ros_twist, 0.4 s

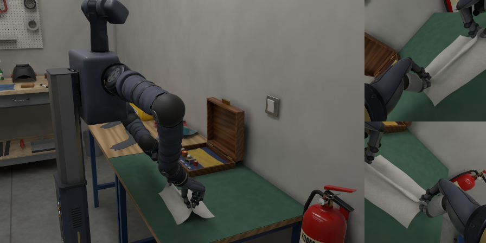R 270 -385 889, 4 0 -100, 100 0 4, 1, tips 15 32 124, 23 48 125, 6 47 124, -10 41 59, -22 40 54. L 284 -195 888, 3 -1 -100, -96 27 -3, 0, tips 15 -36 126, 24 -49 125, 7 -51 125, -10 -42 59, -22 -41 53. Camera -332 -1385 1607, 46 83 -31, 88 -48 1

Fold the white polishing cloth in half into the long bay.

right_twist: {linear: {x: 0.023, y: 0.006, z: 0.025}, angular: {x: 0.00, y: 0.00, z: 0.02}}
right_gripper: {position: 0.000}
right_thumb: {thumb_x: 0.000, thumb_y: 0.000, thumb_z: 0.000}
right_index: {index_x: 0.000, index_y: 0.000, index_z: 0.000}
right_middle: {middle_x: 0.000, middle_y: 0.000, middle_z: 0.000}
right_ring: {ring_x: 0.000, ring_y: 0.000, ring_z: 0.000}
right_little: {little_x: 0.000, little_y: 0.000, little_z: 0.000}
left_twist: {linear: {x: 0.023, y: 0.005, z: 0.026}, angular: {x: 0.00, y: 0.00, z: 0.01}}
left_gripper: {position: 0.000}
left_thumb: {thumb_x: 0.000, thumb_y: 0.000, thumb_z: 0.000}
left_index: {index_x: 0.000, index_y: 0.000, index_z: 0.000}
left_middle: {middle_x: 0.000, middle_y: 0.000, middle_z: 0.000}
left_ring: {ring_x: 0.000, ring_y: 0.000, ring_z: 0.000}
left_little: {little_x: 0.000, little_y: 0.000, little_z: 0.000}
